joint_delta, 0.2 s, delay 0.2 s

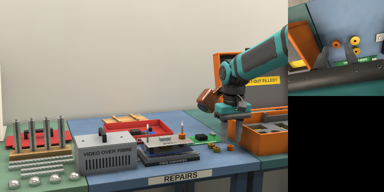R joints 14 -9 121 0 67 -4, 529 -113 42, 0 0 -100, 17 99 0, 40. Camera -357 670 454, 87 -45 -23, -46 -89 0

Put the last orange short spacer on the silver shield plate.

R500509522500470500500
